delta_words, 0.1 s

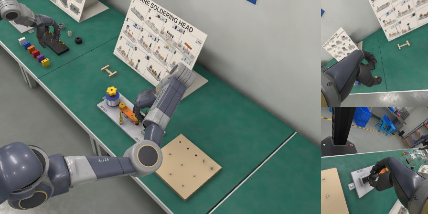R -53 997 839, -1 100 1, -99 -1 13, 17, tips 15 30 124, 24 61 125, 6 62 125, -10 43 56, -22 41 51. L -443 904 1166, 0 100 -1, -53 -1 -85, 48, tips 15 -15 124, 24 -78 125, 6 -78 125, -10 -40 66, -21 -39 60. Base. Camera 1097, 0 74 67, 100 0 0

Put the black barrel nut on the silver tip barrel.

R right 0 cw 6 close 15t502518495i498491497m499491496r500500500l500500500 L right 0 open 1t500500500i500500500m499500500r500500500l500500500 B500500500
